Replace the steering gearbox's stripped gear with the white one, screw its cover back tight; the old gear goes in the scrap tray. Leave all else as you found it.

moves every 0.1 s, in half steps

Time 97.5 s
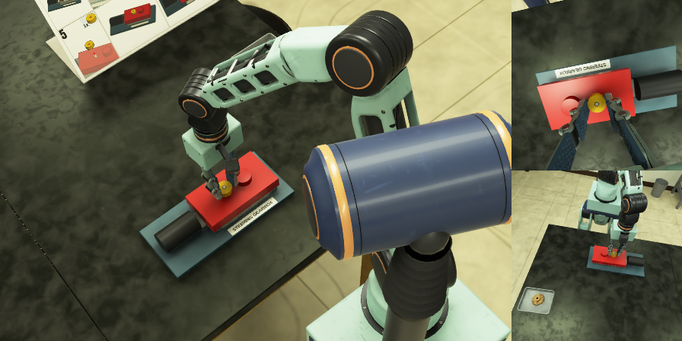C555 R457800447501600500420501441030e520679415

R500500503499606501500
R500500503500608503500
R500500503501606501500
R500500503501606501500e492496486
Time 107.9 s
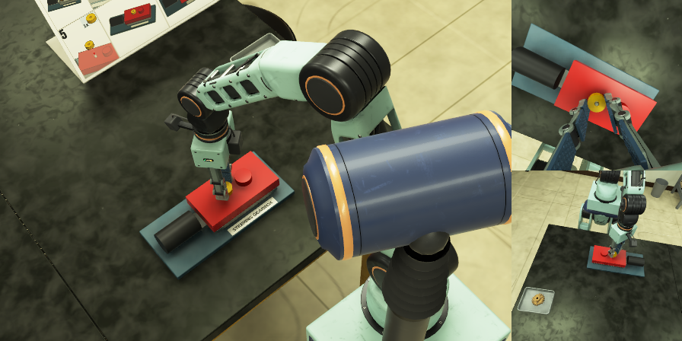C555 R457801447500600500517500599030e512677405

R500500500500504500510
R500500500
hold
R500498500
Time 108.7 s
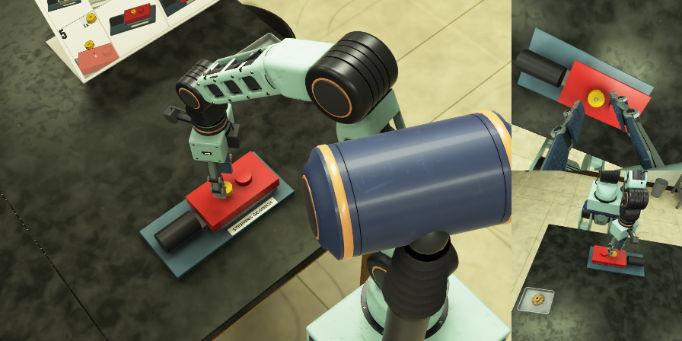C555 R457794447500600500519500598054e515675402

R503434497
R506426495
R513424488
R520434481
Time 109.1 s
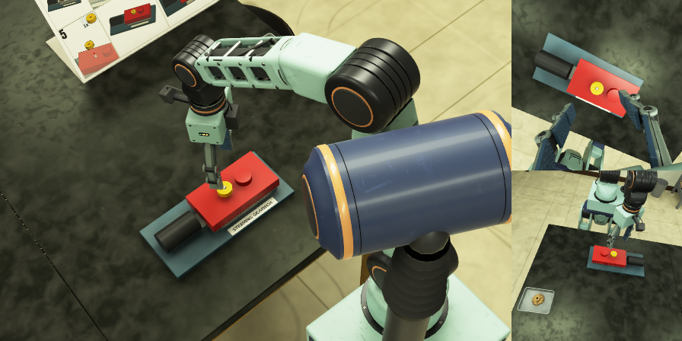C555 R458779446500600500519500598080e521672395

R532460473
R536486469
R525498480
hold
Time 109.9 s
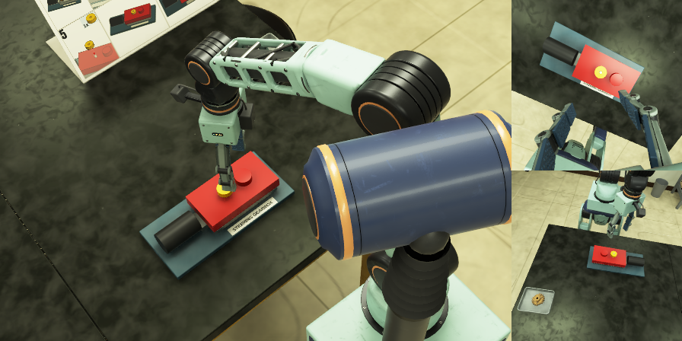C555 R465773440500600500519500598080e527670388

hold
hold
hold
hold
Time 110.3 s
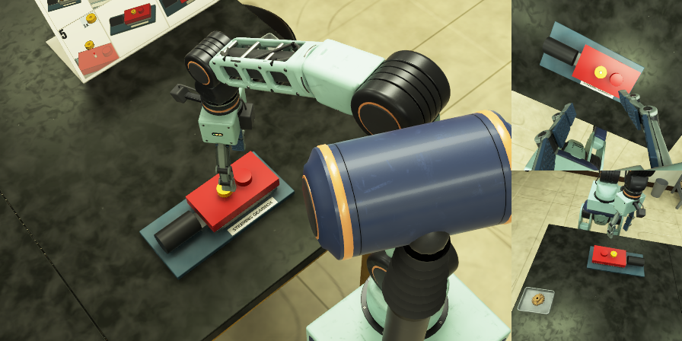C555 R465773440500600500519500598080e527670388

hold
hold
hold
hold
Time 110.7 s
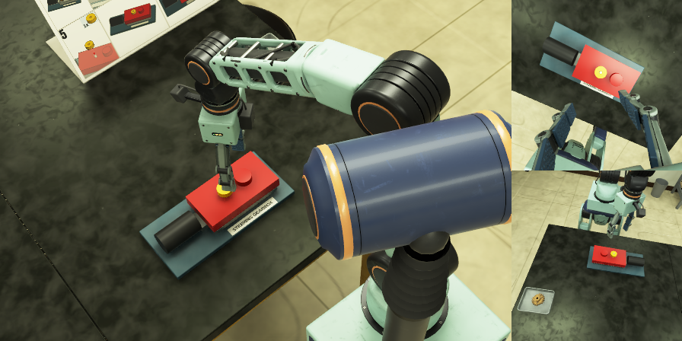C555 R465773440500600500519500598080e527670388

done
